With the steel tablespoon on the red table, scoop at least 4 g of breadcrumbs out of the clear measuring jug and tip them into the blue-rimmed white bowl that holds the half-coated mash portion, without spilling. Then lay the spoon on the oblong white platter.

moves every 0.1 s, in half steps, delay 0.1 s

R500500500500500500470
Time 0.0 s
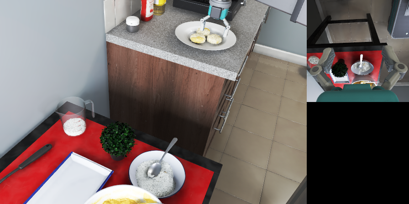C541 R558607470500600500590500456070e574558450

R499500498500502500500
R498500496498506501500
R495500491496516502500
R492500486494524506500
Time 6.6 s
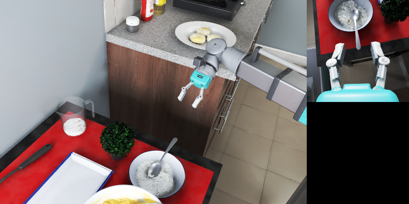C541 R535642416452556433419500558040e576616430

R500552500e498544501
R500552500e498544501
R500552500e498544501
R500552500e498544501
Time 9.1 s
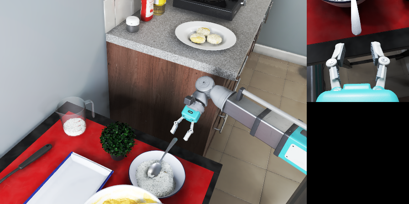C541 R532675412453554430417500556040e574649428

R479500466500494500500
R483500473500494500500
R488498482
R493498488498498501500
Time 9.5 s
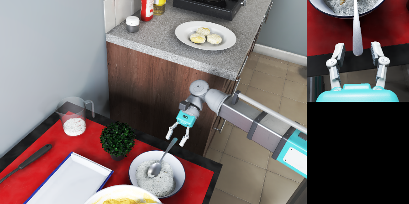C541 R528675405457554428414500551040e568649423

hold
hold
hold
R500500500500500500460
hold
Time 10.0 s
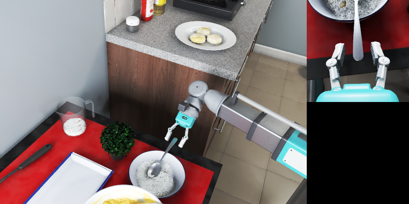C541 R528675404457554428414500551040e568649422

hold
hold
hold
hold
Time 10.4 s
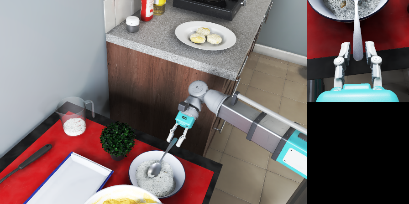C541 R528675404457554428414500551018e568649422

hold
hold
hold
hold
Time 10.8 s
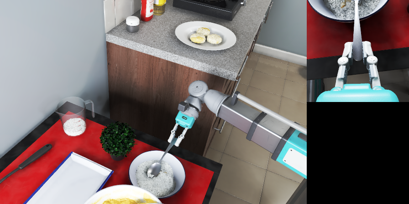C541 R528675404457554428414500551013e568649422

hold
R500494500
R500484500e498484501
R500470500e498470501
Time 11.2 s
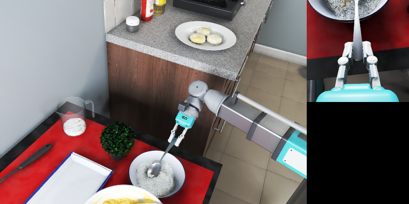C541 R528675404457554428414500551013e568648422

R500458500e498462501
R500448500e499456503
R500440500e500454504
R500442500e500456504
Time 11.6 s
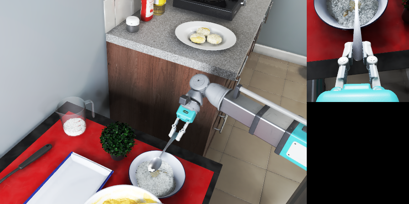C541 R528667404457553427414500551013e568641422

R500448500e498456501
R500448500e498456501
R500448500e498456501
R500446500e498456501
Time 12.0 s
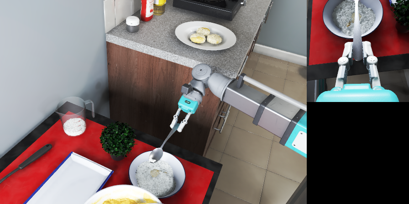C541 R528656404456552427414500551013e568631423

R500448500e498456501
R500448500e498456501
R500448500e498456501
R499446498e498456501
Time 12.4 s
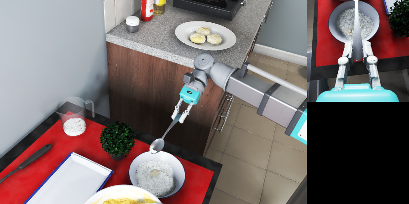C541 R528646404456552427414500551013e568621423

R499448498e498456501
R500448500e498456501
R500452500e498456501
R500462500e497456499
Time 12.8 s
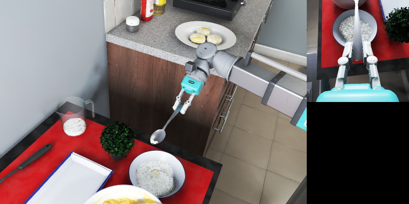C541 R527636404456552427414500551013e568611423

R500474500e499470498
hold
hold
hold
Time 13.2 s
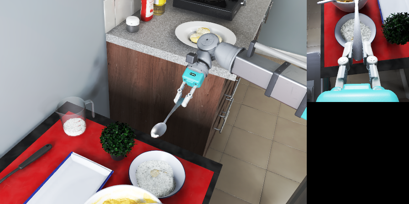C541 R527630404457554428414500551013e567604422

hold
hold
R494500506500504500500
R488500511500510500500
R483500514500516500500
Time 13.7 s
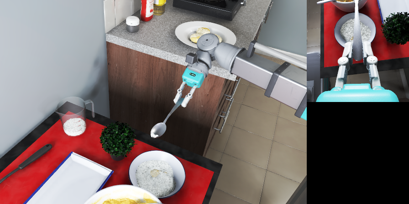C541 R527631404456554428415500552013e567604423

R479500516500518500500
R470502524502526499500
R459504529502534499500
R450504530501540497500
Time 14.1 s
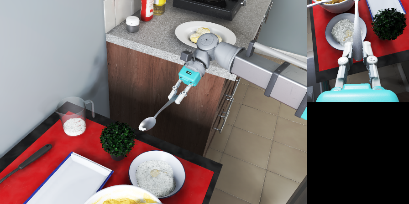C541 R522631408447554435423500564013e567604423

R441504530503542496500
R436506529504544498500
R432506526503544496500
R428506523503544496500
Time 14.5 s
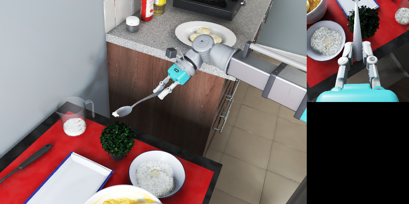C541 R510632415431557455445500584013e563604420

R420508521503544494500
R417510519502544492500
R414512518502544492500
R416512517503540489500
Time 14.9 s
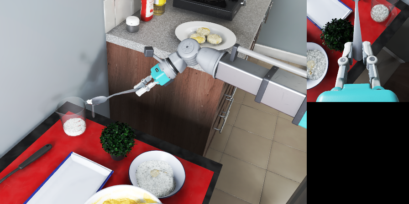C541 R494634420423561480475501597013e552604415

R419514515503536489500
R431514511501530490500
R445514508499524489500
R464510506500514491500
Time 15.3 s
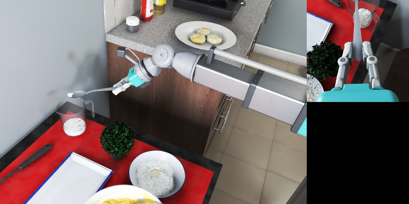C541 R477637423426567501501500600013e535604410

R480506504500508496500
R491502500499504498500
hold
hold
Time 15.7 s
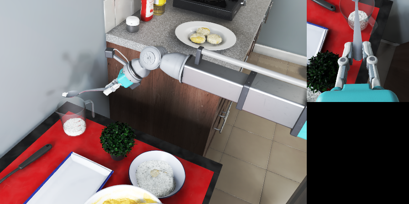C541 R471639424429570506509500600013e528604408

hold
R500504496504502495500
R497508490510504492500
R494514481516508484500
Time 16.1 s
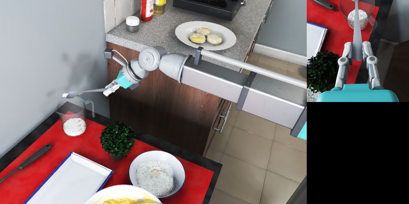C541 R471639423431572510511497599013e527604406

R493518474521510479500
R489518472523510476500
R486516474524510473500
R482514476523510471500
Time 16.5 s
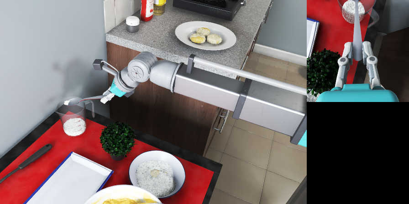C541 R469643418443579525515481597013e521604397

R480512477523510471500
R479508479522508470500
R478504480522504470500
R475502484521502468500
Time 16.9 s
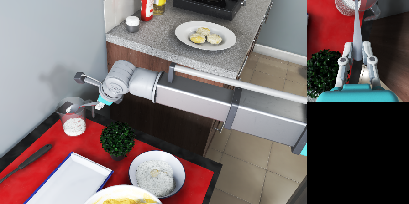C541 R465645413463583541515461591013e509604386

R473500488518502467500
R473500492515502465500
R471500493512502464500
R470500496508500464500
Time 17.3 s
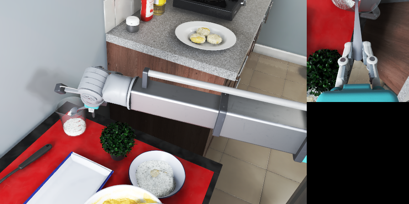C541 R458645410488584553503447584013e489604378

R470500499504500461500
R471500502499500462500
R473500508496498463500
R475500514490496465500
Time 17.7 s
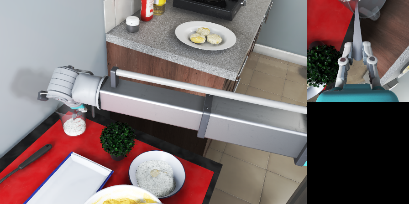C541 R452645411511584554487448584013e472604379

R479502521486496467500
R481506528479494470500
R488508536475494475500
R498512542471492484500
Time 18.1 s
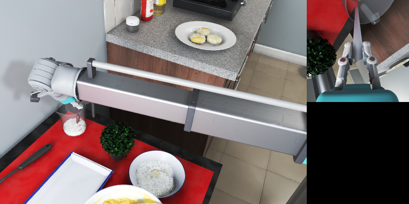C541 R448646417528586542473464590013e459604390

R505514543471494493500
R507512530479498503500
R506510515487504509500
R505508497495510516500
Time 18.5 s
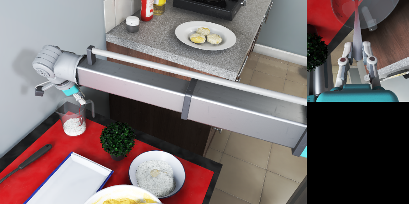C541 R449649423529591529471479593013e459604400

R503508489500514521500
R505510488498518526500
R505510493495520528500
R504510500489522526500
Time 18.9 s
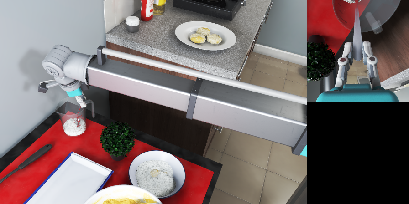C541 R451651421514596524488477597013e468604401

R503510505484522525500
R500508509481520524500
R496506509479520521500
R500502512478518521500
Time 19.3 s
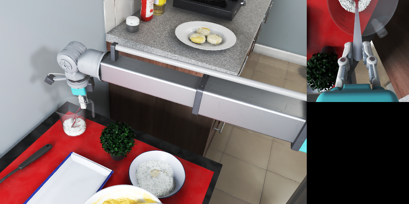C541 R451653422502599512504487599013e473604406

R509498511482514526500
R523494505491508533500
R534490500500502537500
R537484496505500538500
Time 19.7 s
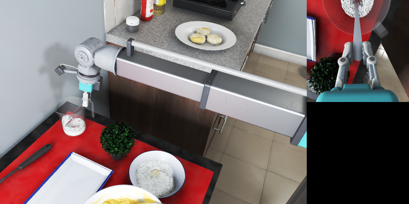C541 R454652424482598502514500599013e483604413

R534480495505500538500
R532476496504500537500
R532472496506500536500
R537468493507500537500
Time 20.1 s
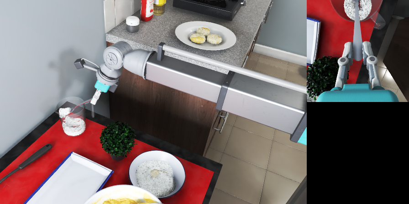C541 R461648423456590506513500599013e503604410

R544464492505500538500
R545460494505500538500
R538458495506500536500
R528460496504500532500
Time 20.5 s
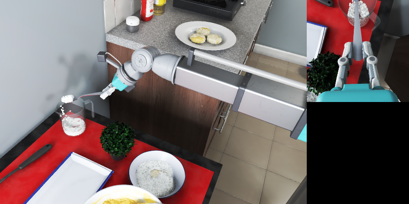C541 R470640422433574509513500599013e523604406

R520464498504500528500
R511472499502500520500
R504482500502500512500
R500492500
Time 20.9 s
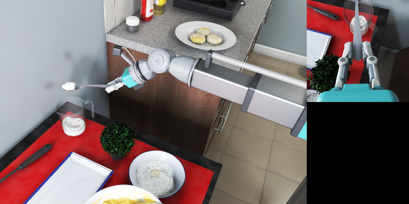C541 R473633422421560511513500599013e535604404

hold
hold
hold
hold
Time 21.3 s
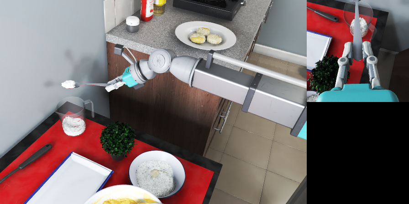C541 R473633422420559511513500599013e535604404

R511500496500498500500
R522500490500496500500
R528500489500494500500
R532500487500492500500
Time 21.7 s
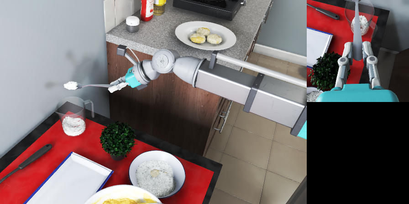C541 R477633420420560509511500599013e538604404

R545500482500488500500
R562500475500484500500
R579500470500482500500
R588500465500480500500
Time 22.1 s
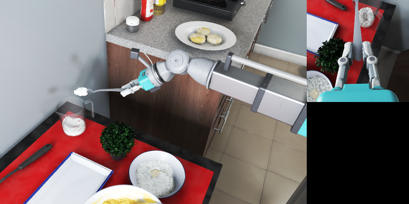C541 R487633416420560502502500600013e546604403

R595500461500476500500
R599502459500474500500
R599502459499474498500
R598504458499474498500
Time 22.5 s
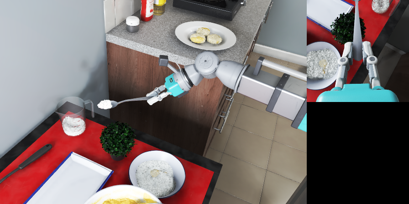C541 R508634408421560488484500599013e565604400

R595504457501474497500
R592506456502476495500
R584510458502476492500
R575514461503478489500
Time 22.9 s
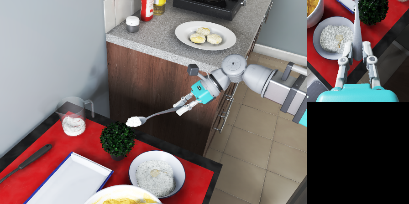C541 R528634399426562474467500594013e583604396

R560520467506482485500
R546520472507486484500
R533518477507488484500
R523516483507492487500
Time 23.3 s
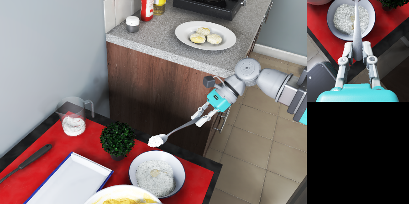C541 R541638392436570468455500589013e591604392

R515512490504494491500
R508508493502496495500
hold
hold
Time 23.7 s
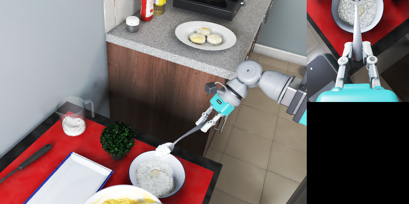C541 R543641390442574467451500587013e592604390

hold
hold
hold
R500502500504498500500
